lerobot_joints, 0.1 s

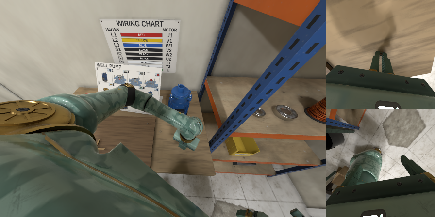R joints -10 43 -19 127 69 -114 81, 258 -288 -13, 0 -1 -100, -12 -99 1, 110. L joints 63 28 -94 107 86 -97 115, 359 87 13, -1 0 -100, 6 -100 0, 9. Torso joints 361. Base. Head 36 50. Camera 120 45 593, 52 38 -77, 59 -81 0
{"right_j1.pos": -10.4, "right_j2.pos": 42.9, "right_j3.pos": -18.8, "right_j4.pos": 127.1, "right_j5.pos": 69.1, "right_j6.pos": -113.7, "right_j7.pos": 81.1, "right_grip.pos": 100, "left_j1.pos": 63.3, "left_j2.pos": 28.2, "left_j3.pos": -94.0, "left_j4.pos": 106.9, "left_j5.pos": 86.2, "left_j6.pos": -96.7, "left_j7.pos": 115.2, "left_grip.pos": 8, "t1.pos": 360.7, "forward.pos": 0.0, "left.pos": 0.0, "turn_left.pos": 0.0, "pan.pos": 36.1, "tilt.pos": 50.0}

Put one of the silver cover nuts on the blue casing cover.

{"right_j1.pos": -10.4, "right_j2.pos": 42.9, "right_j3.pos": -18.8, "right_j4.pos": 127.1, "right_j5.pos": 69.1, "right_j6.pos": -113.7, "right_j7.pos": 81.1, "right_grip.pos": 100, "left_j1.pos": 63.3, "left_j2.pos": 28.2, "left_j3.pos": -94.0, "left_j4.pos": 107.0, "left_j5.pos": 86.2, "left_j6.pos": -96.7, "left_j7.pos": 115.3, "left_grip.pos": 0, "t1.pos": 360.7, "forward.pos": 0.0, "left.pos": 0.0, "turn_left.pos": 0.0, "pan.pos": 36.1, "tilt.pos": 50.0}
